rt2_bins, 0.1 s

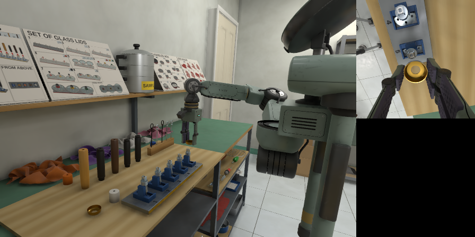R 598 -153 140, 0 -1 -100, 98 -22 1, 38. Base. Camera 190 705 427, 47 -86 -19, -87 -49 3

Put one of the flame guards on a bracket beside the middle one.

0 127 148 128 128 128 124 255 128 128 128
